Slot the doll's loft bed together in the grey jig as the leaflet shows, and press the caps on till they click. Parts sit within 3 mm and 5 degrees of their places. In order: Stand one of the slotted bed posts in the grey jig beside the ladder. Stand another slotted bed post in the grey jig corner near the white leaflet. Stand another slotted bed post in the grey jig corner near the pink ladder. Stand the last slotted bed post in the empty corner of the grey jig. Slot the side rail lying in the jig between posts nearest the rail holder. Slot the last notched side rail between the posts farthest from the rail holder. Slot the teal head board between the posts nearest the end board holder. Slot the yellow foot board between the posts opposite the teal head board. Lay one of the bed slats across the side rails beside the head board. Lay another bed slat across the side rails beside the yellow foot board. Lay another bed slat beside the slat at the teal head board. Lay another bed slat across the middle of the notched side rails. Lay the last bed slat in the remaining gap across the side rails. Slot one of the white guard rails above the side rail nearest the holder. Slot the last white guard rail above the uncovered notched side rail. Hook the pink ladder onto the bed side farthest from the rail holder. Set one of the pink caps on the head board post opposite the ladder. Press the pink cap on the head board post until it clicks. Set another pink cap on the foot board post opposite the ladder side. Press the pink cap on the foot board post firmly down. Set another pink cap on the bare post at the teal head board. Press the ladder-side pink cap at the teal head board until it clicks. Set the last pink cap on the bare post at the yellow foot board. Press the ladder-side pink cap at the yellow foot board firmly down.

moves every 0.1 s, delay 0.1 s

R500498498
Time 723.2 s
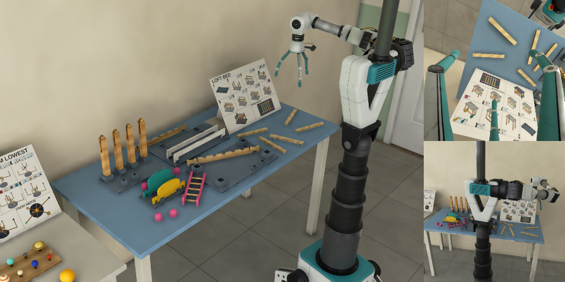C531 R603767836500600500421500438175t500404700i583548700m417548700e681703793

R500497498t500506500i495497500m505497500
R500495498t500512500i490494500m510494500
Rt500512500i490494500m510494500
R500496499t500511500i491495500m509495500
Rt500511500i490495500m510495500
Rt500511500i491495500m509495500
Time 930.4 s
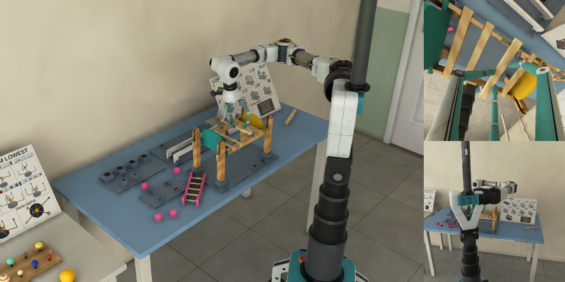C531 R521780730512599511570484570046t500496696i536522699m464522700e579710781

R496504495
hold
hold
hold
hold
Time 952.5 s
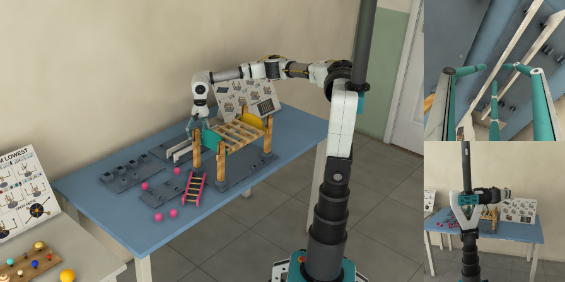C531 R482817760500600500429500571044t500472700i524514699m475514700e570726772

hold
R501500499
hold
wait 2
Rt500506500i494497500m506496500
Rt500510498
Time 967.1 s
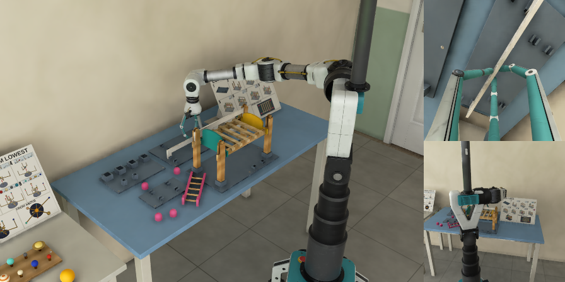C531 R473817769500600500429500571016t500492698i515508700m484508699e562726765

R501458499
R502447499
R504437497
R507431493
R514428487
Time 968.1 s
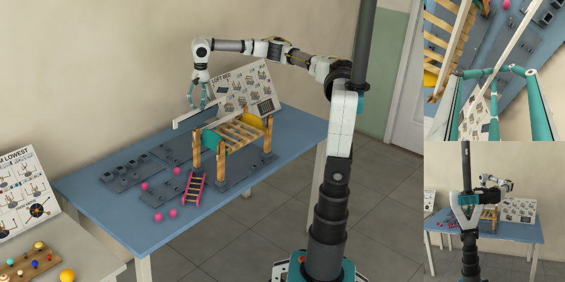C531 R485769759498600501429498570016t500492698i515507700m484508699e571707777

R556456451501500500500
R557467449501500500500
R558479449501500500500
R558491449501500500500
R556500450501500501500
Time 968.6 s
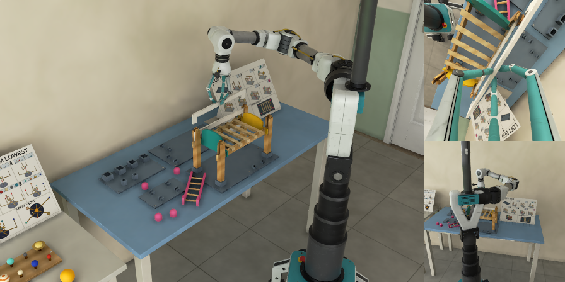C531 R507754739496600504429495570016t500492698i515507700m484508699e582700783

R554507452
R549511456
R544511461500500500500
R536510468
R528507475e502499500
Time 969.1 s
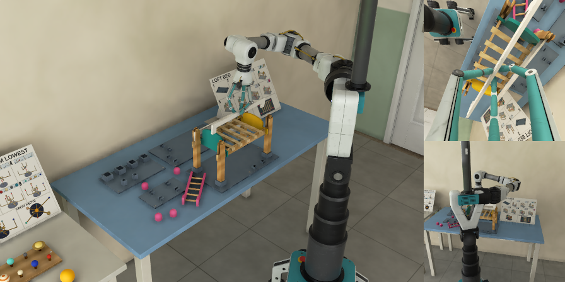C531 R527757722494600506429492570016t500492698i515507700m484508699e586702785

R519505482e502500501
R512502488500500500500
R507501492
hold
R502499497
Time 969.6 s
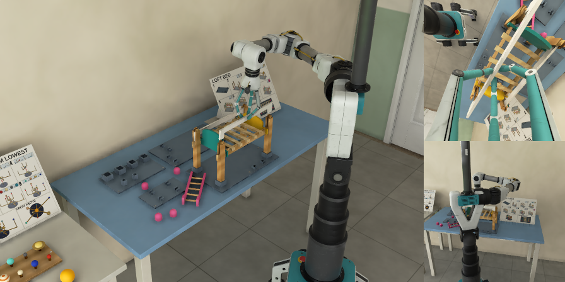C531 R534759716494600506429492570016t500492698i515507700m484508699e585702784

hold
hold
R500501500498500498500
R499503501496501497500
R498505503495501496500
R498505503494501497500
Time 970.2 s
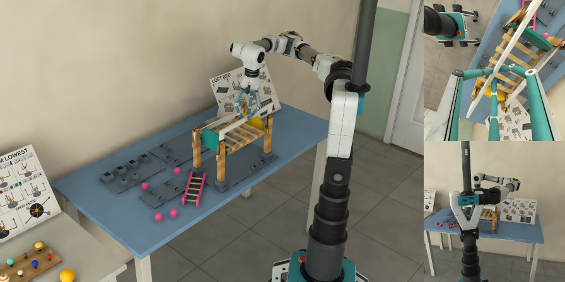C531 R534760716496600504429494570016t500492698i515507700m484508699e586702785

R499504501
hold
hold
hold
hold
hold
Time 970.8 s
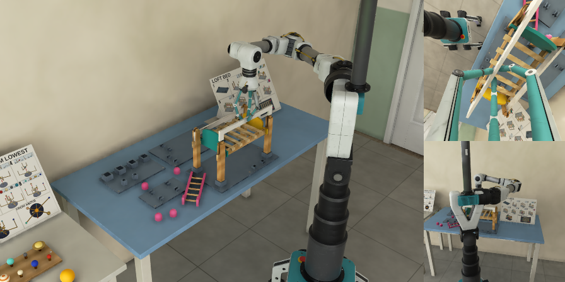C531 R533762716499600498430500571016t500492698i515507700m484508699e588704786

R501499499
R501500499
R501502499
R501504499
R501505499
R501505498
R501504498
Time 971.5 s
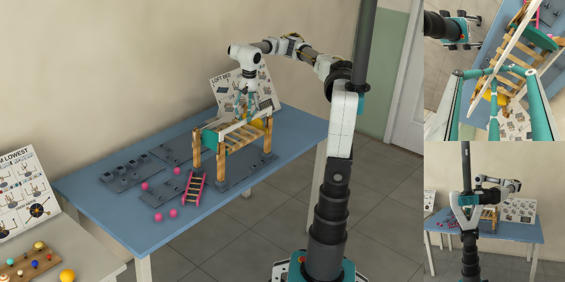C531 R533763717499600498430500571016t500492698i515507700m485508699e588705786

R501503498
hold
hold
hold
R501501499
R501503499
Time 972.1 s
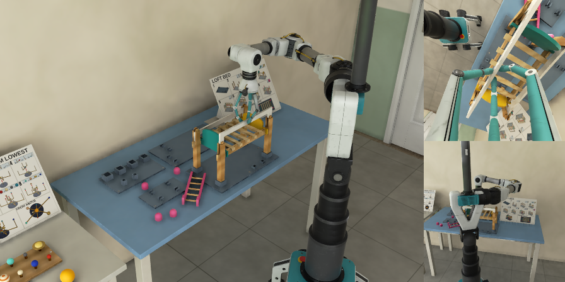C531 R533765717499600498430500571016t500491698i515507700m485508699e589705786

R501508499
R500513499
R501519498500500499500
R501523498
R501523498
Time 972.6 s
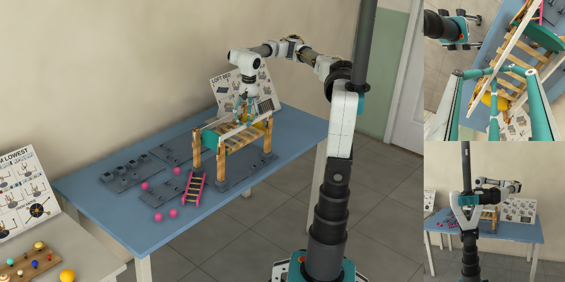C531 R534770717499600498430501571016t500492698i515507700m485508699e589707786

R500520499
R501515499
R501511499
R501508499
hold
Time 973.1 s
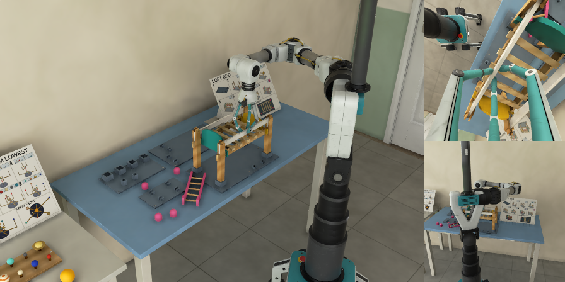C531 R533778717500600498430501571016t500491698i515507700m485508699e589711786

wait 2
Rt500505498i500501500m500501500
Rt500500501i500500501m500500501
Rt500499500i501500500m499500500
Rt500498500i502499500m498499500
Rt500498499i502500499m497500499
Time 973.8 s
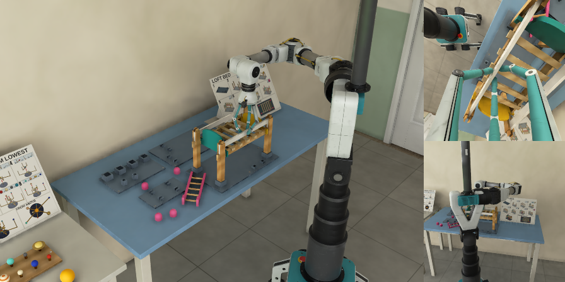C531 R533778717499600498430501571018t500490699i516509700m484509699e590711786

Rt500497500i503501500m497501500
Rt500487501i507504500m493504500
Rt500482501i511507500m489507500
Rt500480501i514509500m485509501
Rt500482501i514509500m485510501
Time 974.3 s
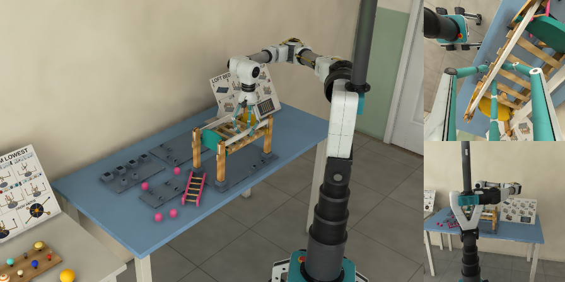C531 R534779717500600498430501571045t500473699i526514700m474515699e590711786

Rt500483500i514509500m485509500
Rt500483500i515509500m485509500
Rt500487500i511507500m488507500
Rt500492500i506503500m494503500
Rm500500499
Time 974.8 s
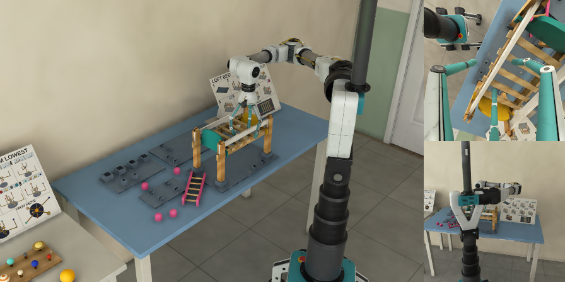C531 R533778717499600498430501571097t500446700i547527700m451528700e590711786

Rm501499500
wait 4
R501497498
R501492498
R500483496
R498472491500502500500e494487498
R494463482500505500500
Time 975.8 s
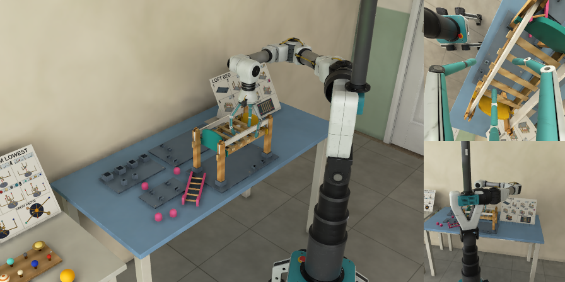C531 R534777717499600498430501571098t500445700i548527700m452528700e589710786

R490459470501508500500
R485461458501512500500
R479467447501515501500
R473478440500518501500
R469491437500520501500
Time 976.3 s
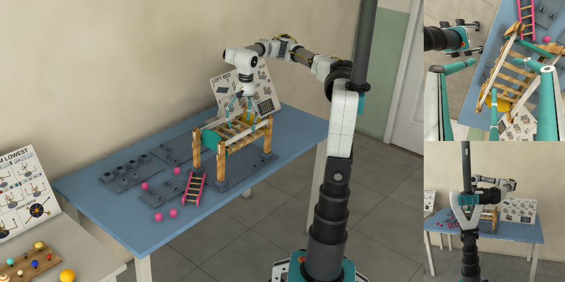C531 R529762704499600499439500579098t500445700i548527700m452528700e575704779

R465507436500521501500
R461523438500521501500e452506453
R458539440500521501500
R454551443500521502500
R451561446500521502500
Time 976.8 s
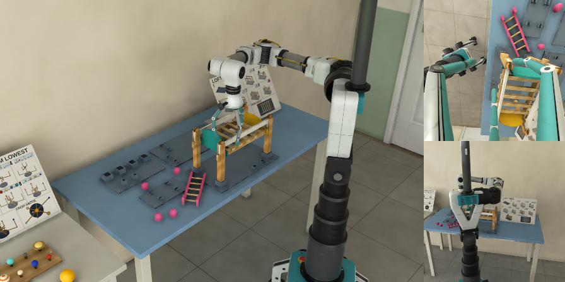C531 R513766679499600500465500594098t500445700i548527700m452528700e552704759

R448568449499521502500
R446570453499520502500
R446569458499520503500
R448563464500518503500
R453555470500516503500
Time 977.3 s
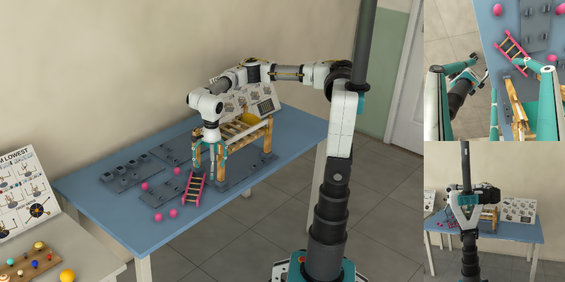C531 R492792659498600500494499600098t500445700i548527700m452528700e538717735

R460545477500513502500
R469535483500510502500
R477524488500507502500
R486515493
R491508496500502502500
